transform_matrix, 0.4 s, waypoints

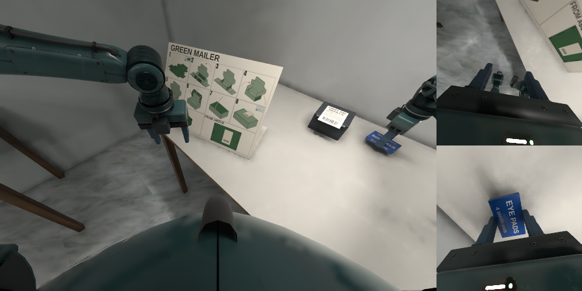R 513 -601 34, 1 0 -100, -51 86 0, 54. L 431 129 132, 14 1 -99, 7 -100 0, 70. Base. Head 0 49. Camera 108 0 470, 66 0 -75, 0 -100 0
right matrix: -0.863 -0.505 0.006 0.513 -0.505 0.863 -0.002 -0.601 -0.004 -0.005 -1.000 0.034; gripper: 0.054
left matrix: 0.987 0.073 0.142 0.431 0.072 -0.997 0.009 0.129 0.142 0.001 -0.990 0.132; gripper: 0.070
base: 0.000 0.000 0.000
head: -0.002 0.851

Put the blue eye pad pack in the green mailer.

right matrix: -0.863 -0.505 0.006 0.513 -0.505 0.863 -0.003 -0.601 -0.004 -0.005 -1.000 0.078; gripper: 0.049
left matrix: 0.987 0.073 0.142 0.430 0.072 -0.997 0.009 0.129 0.142 0.001 -0.990 0.132
